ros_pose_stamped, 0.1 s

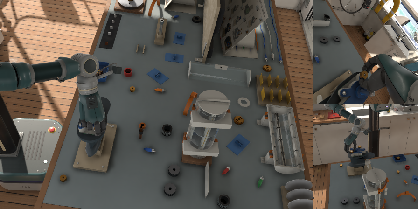R 492 -404 234, -5 5 -100, 31 -95 -6, 26, tips 15 26 124, 23 67 126, 6 67 125, -10 40 66, -21 39 59. Camera 596 -1042 1163, 9 62 -78, 100 -3 9
pose: {position: {x: 0.4924, y: -0.4038, z: 0.2344}, orientation: {x: -0.987, y: -0.156, z: 0.019, w: 0.028}}
gripper: {position: 0.0259}
thumb: {thumb_x: 0.0148, thumb_y: 0.0262, thumb_z: 0.1244}
index: {index_x: 0.0234, index_y: 0.0668, index_z: 0.1256}
middle: {middle_x: 0.0063, middle_y: 0.0674, middle_z: 0.1254}
ring: {ring_x: -0.0096, ring_y: 0.0403, ring_z: 0.0658}
little: {little_x: -0.0213, little_y: 0.0390, little_z: 0.0594}

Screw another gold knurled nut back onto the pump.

pose: {position: {x: 0.4918, y: -0.4037, z: 0.2338}, orientation: {x: -0.980, y: -0.194, z: 0.015, w: 0.028}}
gripper: {position: 0.0258}
thumb: {thumb_x: 0.0147, thumb_y: 0.0264, thumb_z: 0.1243}
index: {index_x: 0.0236, index_y: 0.0672, index_z: 0.1258}
middle: {middle_x: 0.0063, middle_y: 0.0672, middle_z: 0.1253}
ring: {ring_x: -0.0096, ring_y: 0.0404, ring_z: 0.0657}
little: {little_x: -0.0207, little_y: 0.0389, little_z: 0.0589}
